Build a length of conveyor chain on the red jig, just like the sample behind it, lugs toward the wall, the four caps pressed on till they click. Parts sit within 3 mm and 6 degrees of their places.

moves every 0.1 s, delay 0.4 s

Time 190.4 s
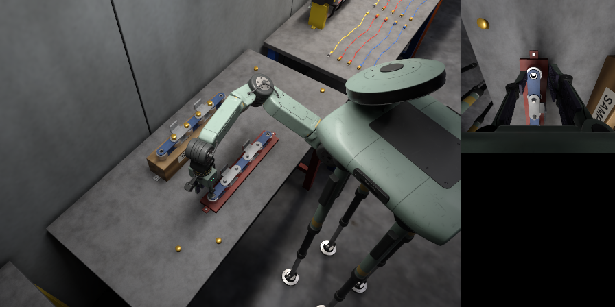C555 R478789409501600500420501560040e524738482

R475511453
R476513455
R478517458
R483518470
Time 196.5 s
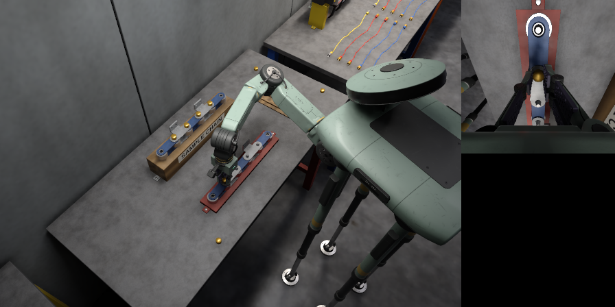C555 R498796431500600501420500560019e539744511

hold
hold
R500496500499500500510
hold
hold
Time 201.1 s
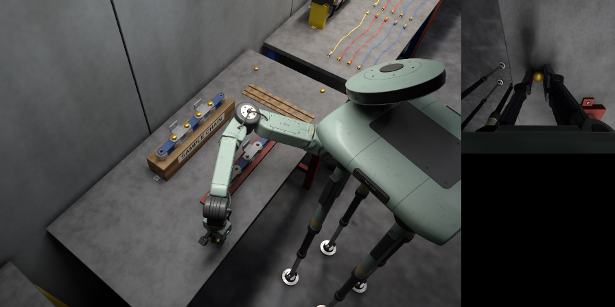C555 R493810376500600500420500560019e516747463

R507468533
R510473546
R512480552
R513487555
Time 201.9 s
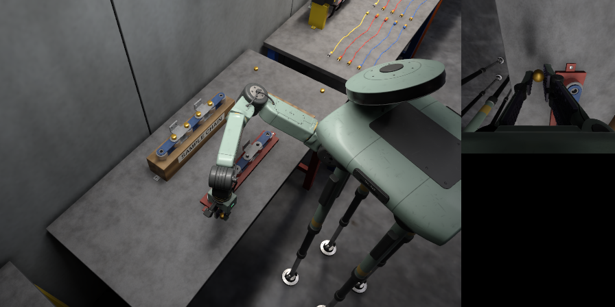C555 R498793399499600500420499560019e525739485

R513493556
R513496556
R512499553
R509506540e527515529
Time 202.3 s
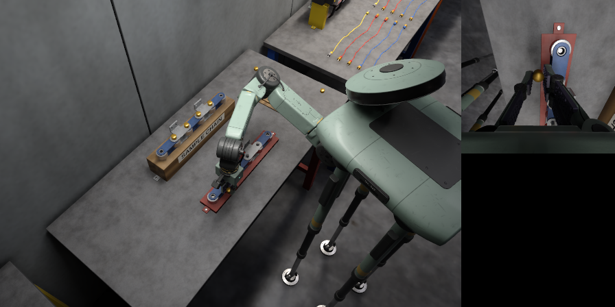C555 R504790423499600500420499560019e538739506

R506510525
R503509511
hold
hold
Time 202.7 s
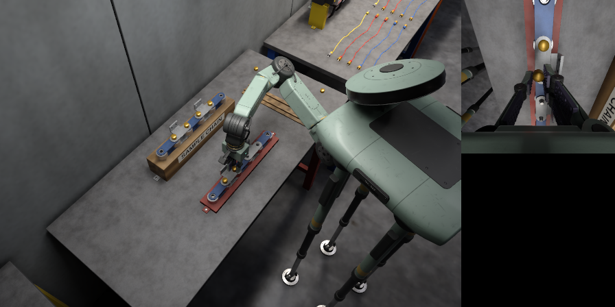C555 R508789444499600500420500560019e552743521

hold
R500502500
R500504499
R500507499
R500509500
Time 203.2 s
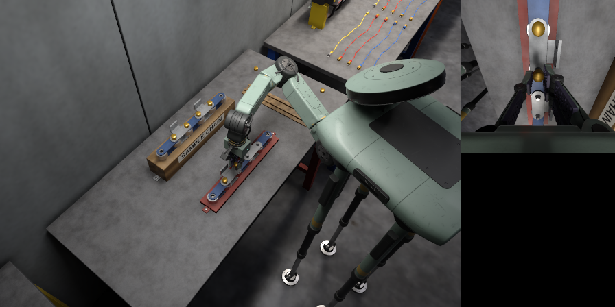C555 R509791446500600500420500560019e554745523

R500510500
R500509500
R500509500
R500509500
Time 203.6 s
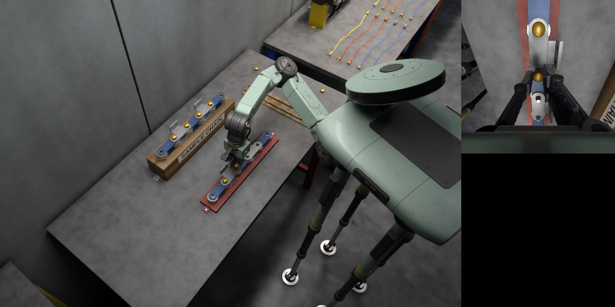C555 R509794446500600500420500560019e554746523

R500510500
R500508500
R500503500
R500497500
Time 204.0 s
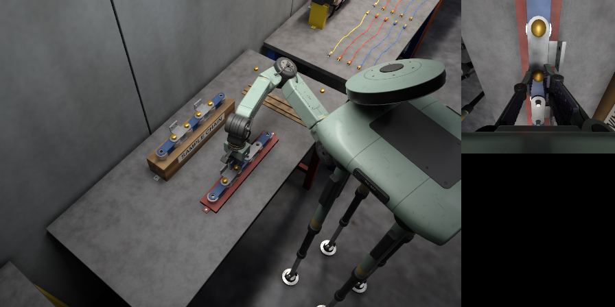C555 R509796446500600500420499560019e554747524

R500496500
hold
hold
R500496500500500500510
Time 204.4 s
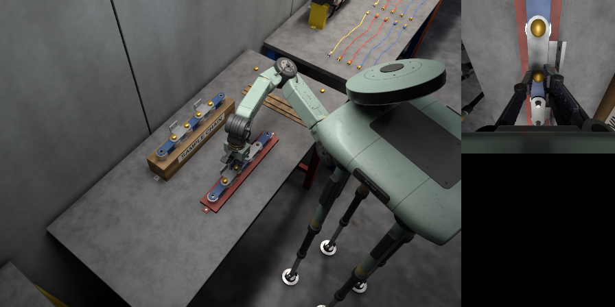C555 R509797446500600500420500560019e554747524

hold
hold
hold
R500496500
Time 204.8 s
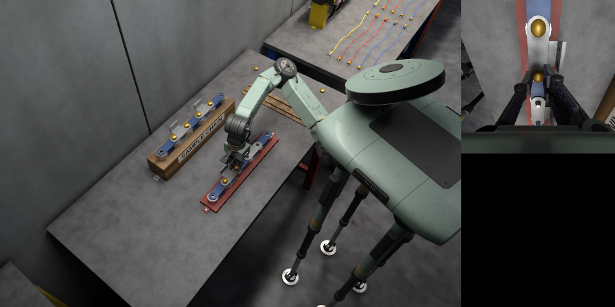C555 R509796446500600500420500560021e554747524

R500487500
R502478508500500500511
R504472523
R507475538
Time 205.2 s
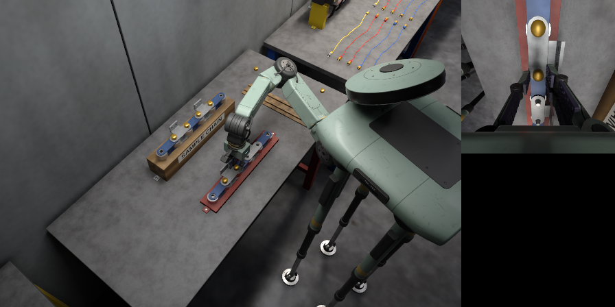C555 R509795446500600500420500560029e554747524

R509485549
R511496553e546502521
R511503555e549502519
R511504554e550499515
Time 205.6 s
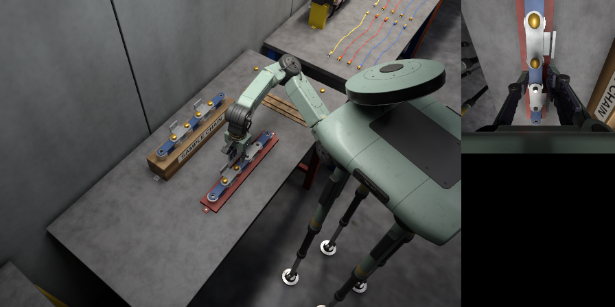C555 R510785455500600500420500560040e561744527

R510505555e549499511
R510505555e545501508
R511505555e544497504
R511505555e539498502
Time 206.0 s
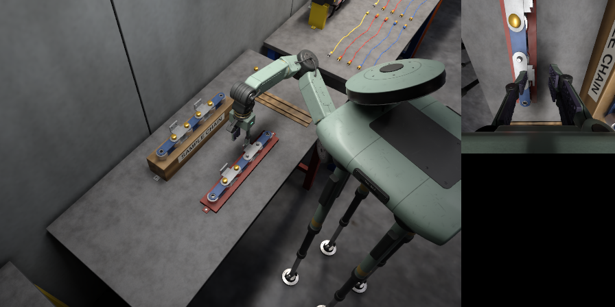C555 R515785477500600500420500560040e581746535

R510504554
R510505555e530502500
R510506555500500500500e529496497
R511505555
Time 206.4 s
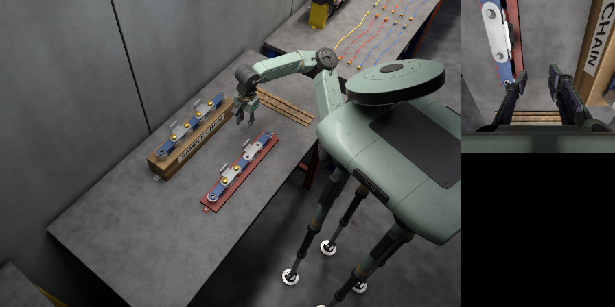C555 R519786500500600500420500560040e599745537

R510505555
R509505554
R509505554
R509505555e507497498
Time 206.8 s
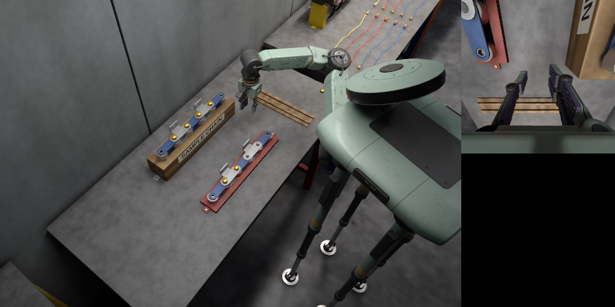C555 R524789523500600499420500560040e611747537

R508505554e504491497
R507504555e499495499
R506504554501500500500
R506505555
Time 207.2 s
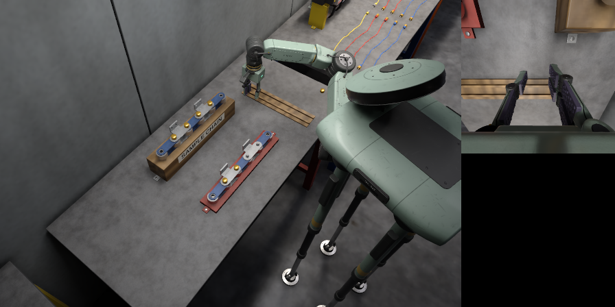C555 R527791546500600499420501560040e615749538

R506505554
R505505554
R504506555
R504508554
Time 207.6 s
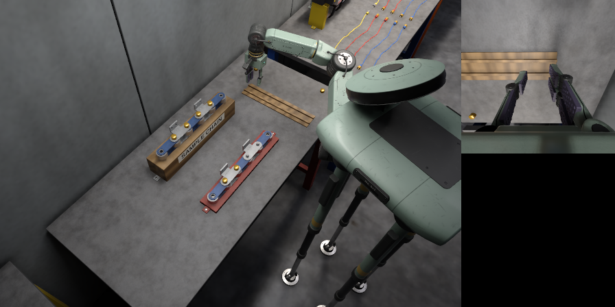C555 R531793569500600499420501560040e613749538

R504511553
R503514543
R501516527
R499513514
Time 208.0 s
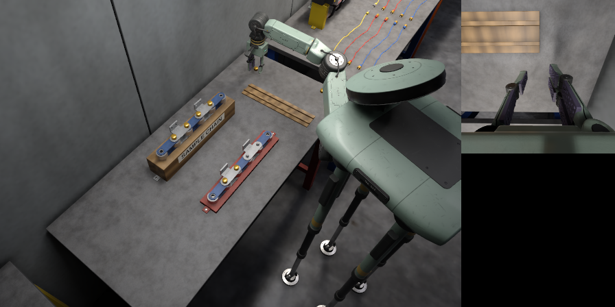C555 R533795591500600499420501560040e604752539

R499506505
hold
hold
hold
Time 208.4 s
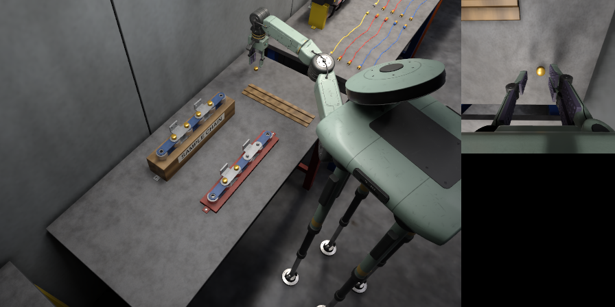C555 R535801605500600499420501560040e595756540

hold
R499500500
R498500500
hold
hold
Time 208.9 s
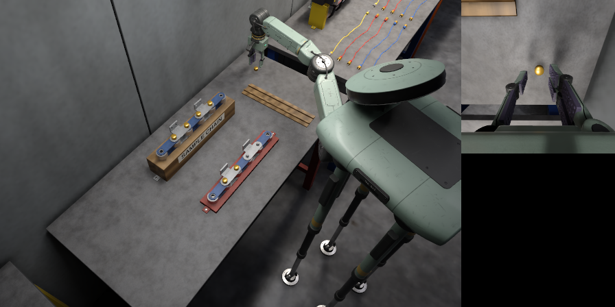C555 R535801605500600500420500560040e596756540

hold
R501509501
R502518502
R502521502
R501517501
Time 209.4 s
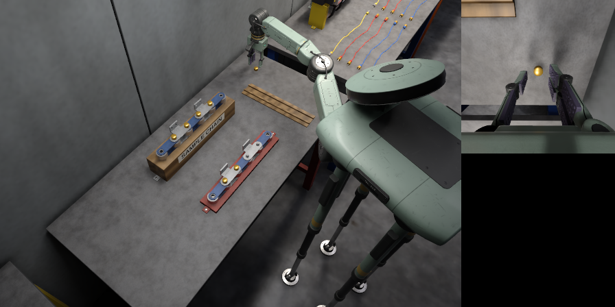C555 R534801605500600500420500560040e595756540

R500510500
hold
hold
R500500500500500500460
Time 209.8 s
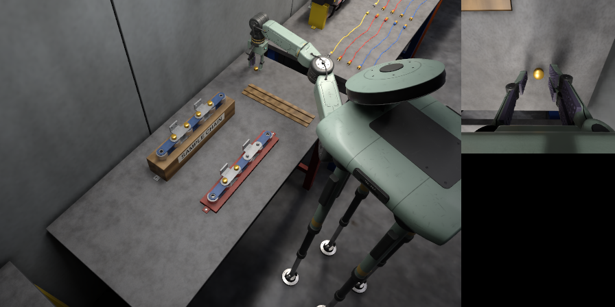C555 R535808605500600500420500560040e597759541

hold
hold
hold
hold
hold
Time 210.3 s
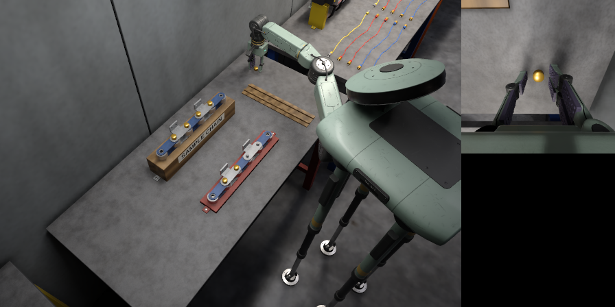C555 R535809605500600500420500560039e597760541

hold
hold
hold
hold
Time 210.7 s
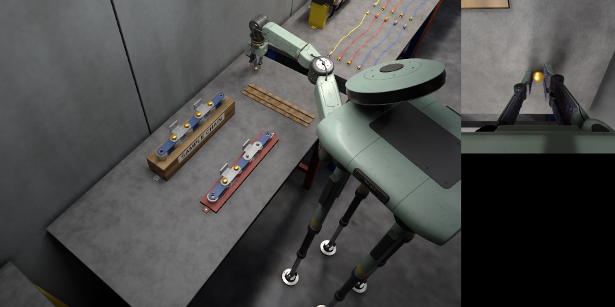C555 R535809605500600500420500560020e597760541

hold
hold
R501501501
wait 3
R500491498
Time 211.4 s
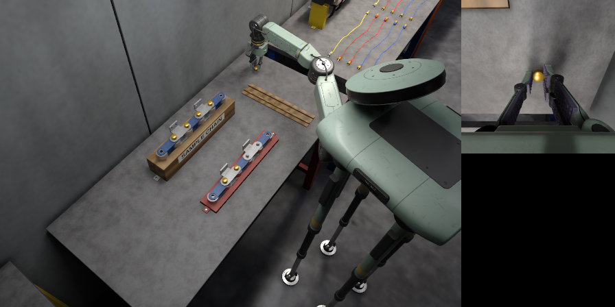C555 R535809605500600500420500560019e597760541

R500482494
R499476478
R499476461
R499481450
R499486446
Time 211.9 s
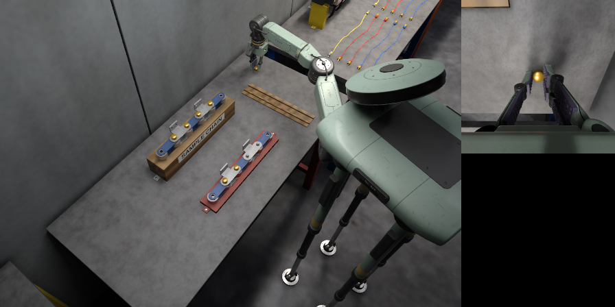C555 R535807605500600500420500560019e597758541

R498490443
R498491442
R499491443
R499491444
